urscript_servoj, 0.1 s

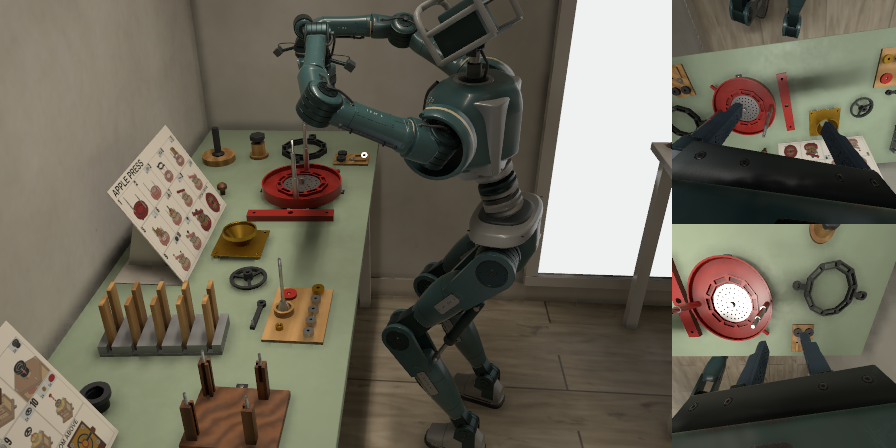R joints 117 11 -117 49 -58 93 -1, 591 -126 272, 1 -2 -100, 55 -83 2, 44. L joints 123 39 -92 101 -61 103 -114, 398 152 331, 0 0 -100, 0 100 0, 110. Torso joints 327. Base. Camera -407 1638 973, 40 -77 -51, -90 -44 -4
servoj([2.0412, 0.1850, -2.0352, 0.8466, -1.0107, 1.6286, -0.0209]) # right
rq_move(152) # right
servoj([2.1518, 0.6783, -1.6026, 1.7711, -1.0577, 1.8021, -1.9948]) # left
rq_move(0) # left
set_torso([0.327])
set_base([0.000, 0.000, 0.0000])

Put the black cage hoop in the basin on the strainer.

servoj([2.0406, 0.2225, -2.0706, 0.8583, -1.0065, 1.6062, 0.2200]) # right
set_base([0.000, 0.000, 0.0001])
